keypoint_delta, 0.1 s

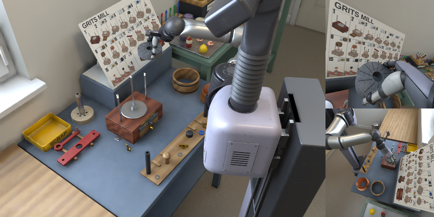R -52 737 1125, -36 93 -3, -17 -3 99, 81, tips 12 -6 104, 18 96 101, 3 96 102, -11 90 102. Base. Camera 1795, 0 69 73, 100 1 0

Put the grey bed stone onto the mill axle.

R465491443515499496485499474t501531502i499481505m500488502r501496501 B500500500
